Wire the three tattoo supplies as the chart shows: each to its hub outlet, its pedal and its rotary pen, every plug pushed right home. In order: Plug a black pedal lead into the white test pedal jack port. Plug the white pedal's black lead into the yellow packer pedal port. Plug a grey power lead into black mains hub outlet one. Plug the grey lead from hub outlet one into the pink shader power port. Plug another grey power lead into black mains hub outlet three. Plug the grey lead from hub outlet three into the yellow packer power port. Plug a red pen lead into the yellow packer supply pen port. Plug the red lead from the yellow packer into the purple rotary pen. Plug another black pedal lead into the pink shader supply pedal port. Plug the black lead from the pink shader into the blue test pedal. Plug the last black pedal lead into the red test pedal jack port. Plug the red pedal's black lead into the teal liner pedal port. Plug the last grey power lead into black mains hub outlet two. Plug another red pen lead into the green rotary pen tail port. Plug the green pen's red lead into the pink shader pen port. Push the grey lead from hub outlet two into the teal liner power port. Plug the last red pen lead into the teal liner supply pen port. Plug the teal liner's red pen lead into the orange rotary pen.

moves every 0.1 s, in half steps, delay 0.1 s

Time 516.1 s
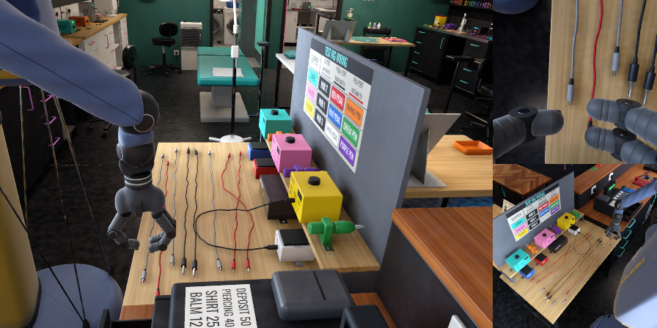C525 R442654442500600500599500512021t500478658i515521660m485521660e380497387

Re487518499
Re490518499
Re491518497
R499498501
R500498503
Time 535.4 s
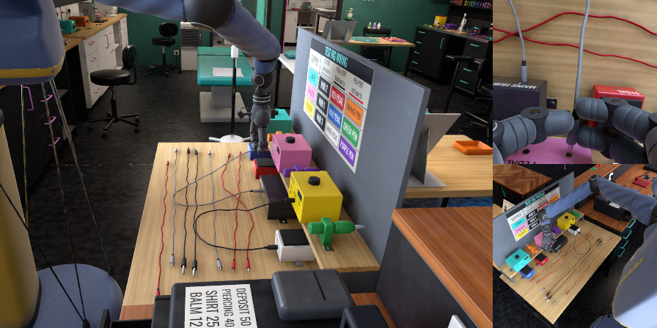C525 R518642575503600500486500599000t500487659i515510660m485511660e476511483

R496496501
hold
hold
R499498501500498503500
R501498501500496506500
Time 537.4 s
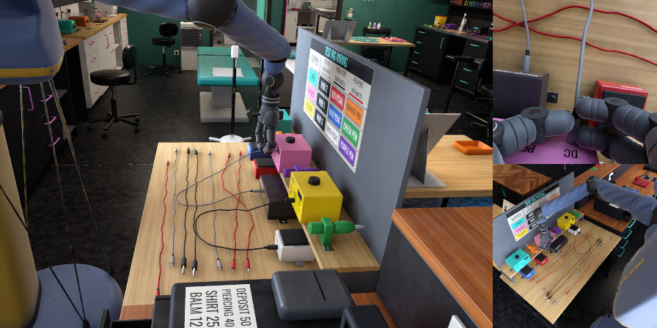C525 R523642575496600499481500598001t500487659i515510660m485511660e478512490

hold
R499496501
hold
hold
hold
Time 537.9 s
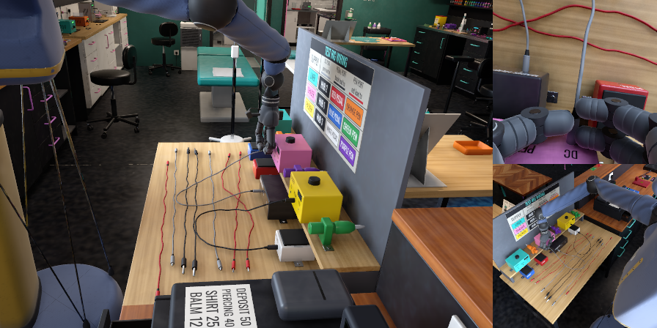C525 R523642575497600499481500598000t500487659i515510660m485511660e478512488

R499494504
R497494503t500508494i500495496m500494496
Rt500497498i500504498m500503498
R496494501t500491501i500510500m500509500
R493494502t500490501i500511500m500510500
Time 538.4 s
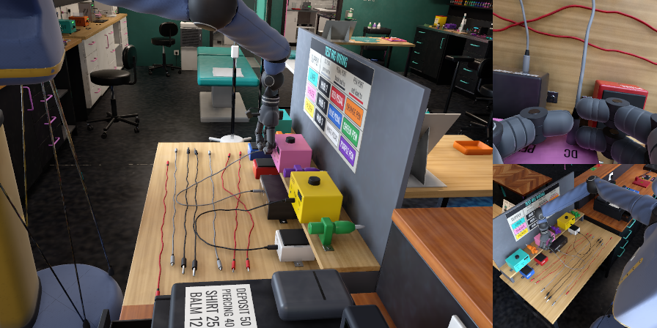C525 R523642575497600500481500598011t500482659i515516660m485516660e478512488

R492492500t500493501i500508501
R489478500i500503500m500503500
R480460500500498500500t500500499
R463444506500494500500
R449440515500488500500
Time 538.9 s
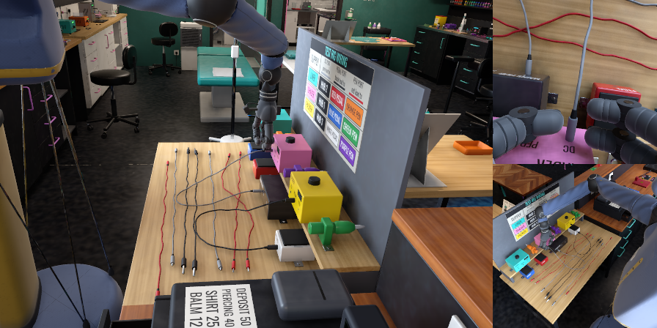C525 R518635575497600500479500598020t500478658i515521660m485521660e477508485

R448458533500478500500
R454484547500468500500e510488532
R457498556499462501500
R458496557500462500500
R460496556500464500500
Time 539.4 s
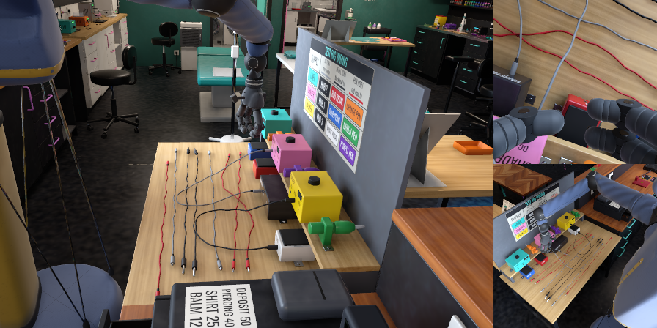C525 R507630587498600499452500588020t500478658i515521660m485521660e479504491

R458496554500462500500
R456498554500462500500
R457498556501464499500e509496551
R457498556501464499500
R460496556501462499500
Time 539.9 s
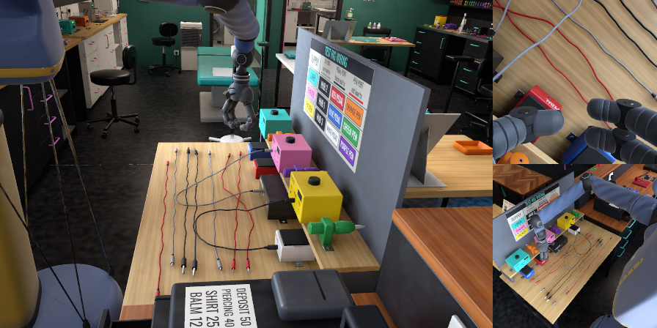C525 R495630603499600499423500564020t500478658i515521660m485521660e481503503

R458498554500462500500
R460496556500464500500
R458498557500464500500
R458498554501462499500
R458500554501462499500e502496549
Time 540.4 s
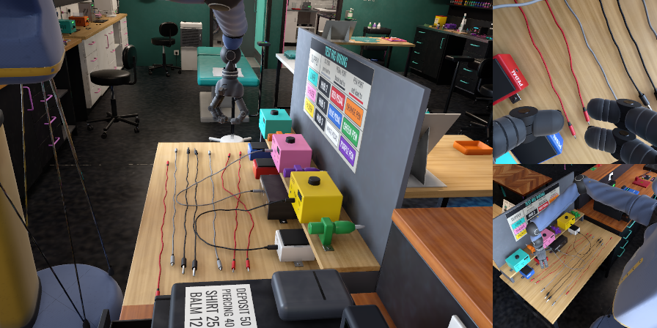C525 R485630618500600500406500533020t500478658i515521660m485521660e482503517

R457504556500464500500e501496554
R457512559500464500500
R457524559501464499500
R456544557501466499500
R457558553500470500500
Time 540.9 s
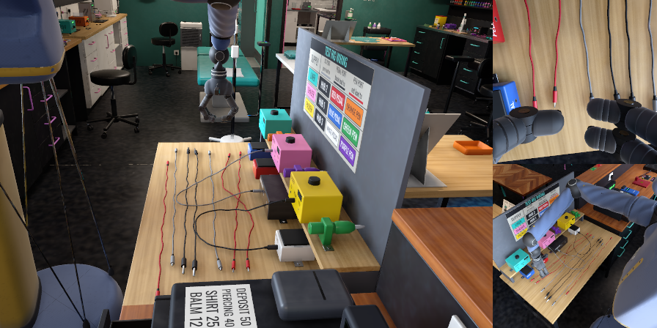C525 R473638633500600500400500501020t500478658i515521660m485521660e482505533

R463572544500478500500
R471574536501484499500e489548545
R476564524501490499500e491540533
R483544517501494499500
R490522507501496499500
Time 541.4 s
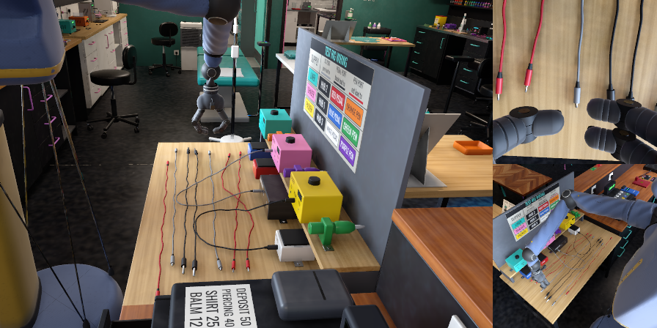C525 R468653640500600500401500489020t500478658i515521660m485521660e479516545

hold
hold
hold
R499514499
R499534496t500502499i500498499m500498499
